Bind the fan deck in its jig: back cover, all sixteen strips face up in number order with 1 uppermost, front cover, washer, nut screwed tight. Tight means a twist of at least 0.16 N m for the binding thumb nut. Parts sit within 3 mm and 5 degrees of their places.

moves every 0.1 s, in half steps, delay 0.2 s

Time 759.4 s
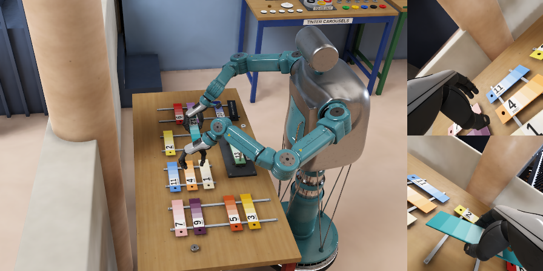C537 R498810672503598480401500485022t515528623i521566625m504566624e554762751 L499793591500600500599500515050t515486624i521421625m504421625e583760555

R500508500 L495506503
R500522502502500500500 L488516512
R500538502506500501500 L474532522
R500548502508500501500i500495499 L458550534
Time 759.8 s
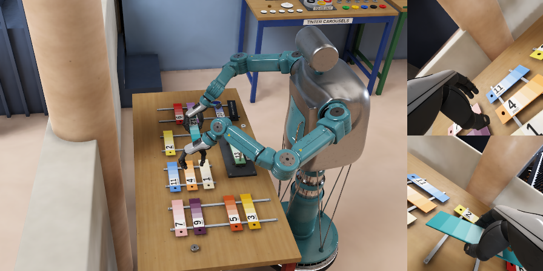C537 R498811672503598480401500485022t515528623i521566625m504566624e554763751 L498794591500600500599500515050t515486624i521421625m504421625e582760556

R500550502508500501500 L449562540
R500542502 L444566544
R500528502502500500500e501504496 L444566544
R500522502 L444566544
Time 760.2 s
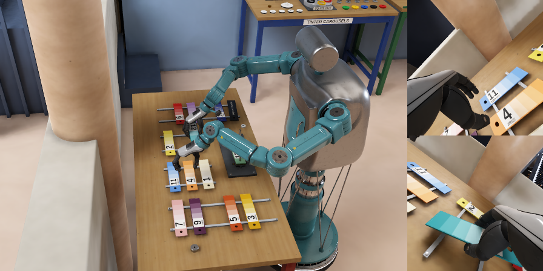C537 R498821672502599486401500485022t515528623i521566625m504566624e554767749 L489804598501600500599499515050t515486624i521421625m504421625e576764567

R500514500 L452556537
L465540527
R500500500 L481522515
L493508507
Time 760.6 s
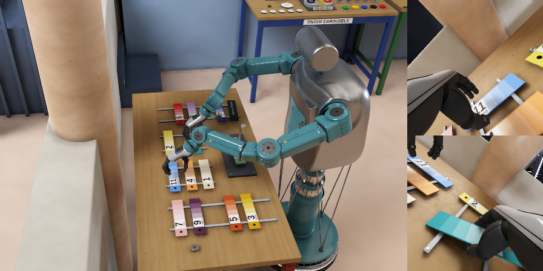C537 R498825673502599486401500485022t515528623i521566625m504566624e554768748 L479817606501600500599499515050t515486624i521421625m504421625e570766583

hold
hold
hold
hold
hold
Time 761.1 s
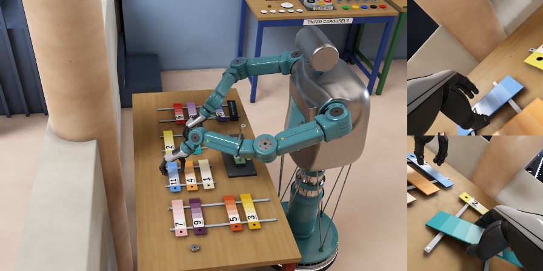C537 R498825673502599486401500485022t515528623i521566625m504566624e554768748 L477819608500600500599500515050t515486624i521421625m504421625e570766585

R500500502
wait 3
Rt501502500i500497499
Rt499500500i500499500
Rt500499500i500501500m500501500
Rt500499500i500502500m500502500
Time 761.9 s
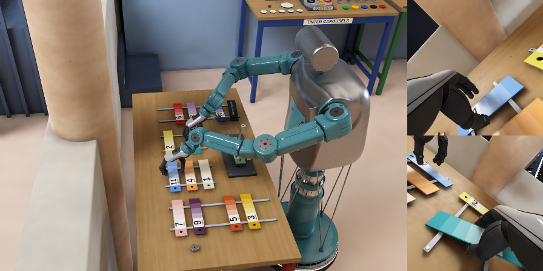C537 R498825673502599486401500485023t516528624i522566625m504566624e554768748 L477819608500600500599500515050t515486624i521421625m504421625e570766585

Rt500498500i500503500m500503500
Rt500497500i500503500m500504500
Rt500491500i500510500m500509500
Rt500488501i500511500m500511501
hold
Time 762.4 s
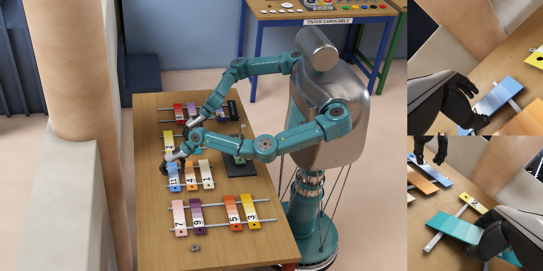C537 R498825673502599486401500485031t515524624i522570625m504570624e554768748 L477819608500600500599500515050t515486624i521421625m504421625e570766585

hold
Rm500502500
hold
hold
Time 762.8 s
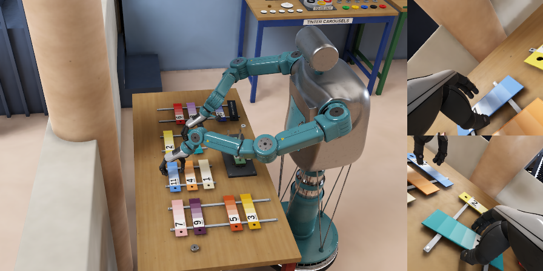C537 R498825673502599486401500485052t515513625i522580625m504580625e554768748 L477819608500600500599500515050t515486624i521421625m504421625e570766585

hold
R500500500502500500500
R498500498504498501500
R498500498506498501500
R500500498508498501500
R501502496508498501500
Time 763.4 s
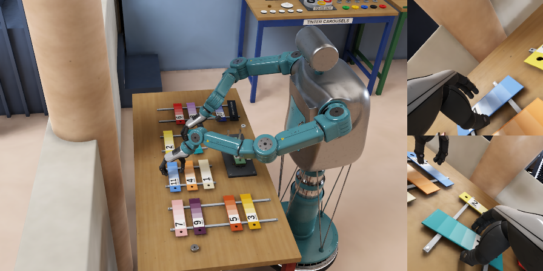C537 R497825673502599489401500484052t515513625i522580625m504580625e554768747 L477819608500600500599500515050t515486624i521421625m504421625e570766585

R501502496508498501500
R500500498508498501500
R500500498508498501500
R498500498508498501500
